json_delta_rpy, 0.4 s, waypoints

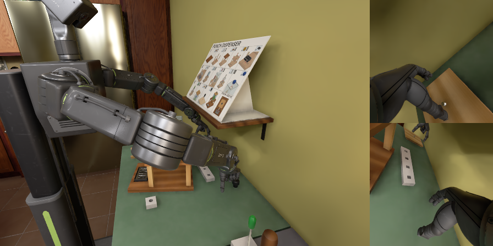R 550 -222 68, -4 -5 -100, 73 68 -7, 60, tips 13 3 105, 20 76 106, 6 76 105, -8 34 55, -17 33 50. L 647 275 41, -13 0 -99, -99 0 13, 80, tips 12 7 104, 20 -85 105, 6 -85 106, -9 -34 56, -18 -33 50. Base. Camera 243 -731 549, 26 90 -36, 96 -29 -2

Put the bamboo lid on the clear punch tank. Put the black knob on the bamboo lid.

{"right": {"position": {"x": 76.8, "y": 44.3, "z": -14.3}, "rotation": {"roll": -0.3, "pitch": 1.2, "yaw": -12.9}, "thumb": {"thumb_x": 0.1, "thumb_y": 0.1, "thumb_z": 0.0}, "index": {"index_x": 0.0, "index_y": 0.4, "index_z": 0.0}, "middle": {"middle_x": 0.0, "middle_y": 0.5, "middle_z": -0.1}, "ring": {"ring_x": 0.0, "ring_y": -0.1, "ring_z": 0.0}, "little": {"little_x": -0.7, "little_y": 0.1, "little_z": -0.7}}, "left": {"position": {"x": 0.1, "y": 0.6, "z": -0.4}, "thumb": {"thumb_x": 0.1, "thumb_y": -0.5, "thumb_z": 0.9}, "middle": {"middle_x": 0.0, "middle_y": -0.2, "middle_z": 0.0}, "ring": {"ring_x": 0.0, "ring_y": -0.1, "ring_z": 0.1}, "little": {"little_x": 0.2, "little_y": 0.0, "little_z": 0.1}}, "base": {"forward": 0.1, "left": 0.1, "turn_left": 0.0}}
